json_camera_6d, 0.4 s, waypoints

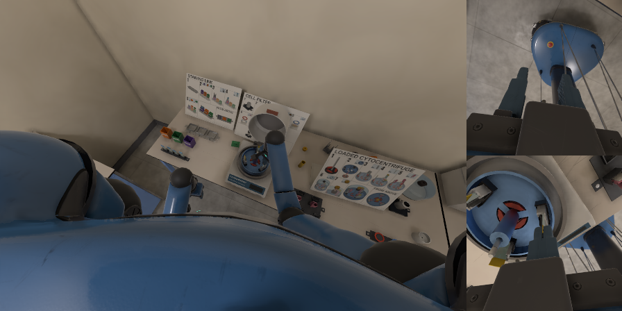R 175 36 846, 1 47 88, 60 70 -38, 0. L -176 184 733, 0 47 88, 99 13 -7, 44. Base. Camera 954, 0 -47 -88
{"right": {"position": [0.175, 0.036, 0.846], "rotation": [0.799, -0.533, 0.278, 0.601, 0.703, -0.380], "gripper": 0.000}, "left": {"position": [-0.176, 0.184, 0.733], "rotation": [0.145, -0.871, 0.469, 0.989, 0.128, -0.068], "gripper": 0.044}, "base": [0.000, 0.000, 0.000]}

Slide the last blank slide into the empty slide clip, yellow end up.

{"right": {"position": [0.175, 0.041, 0.855], "rotation": [0.799, -0.530, 0.284, 0.601, 0.706, -0.375], "gripper": 0.000}, "left": {"position": [-0.176, 0.184, 0.733], "rotation": [0.145, -0.871, 0.469, 0.989, 0.128, -0.069], "gripper": 0.044}, "base": [0.000, 0.000, 0.000]}
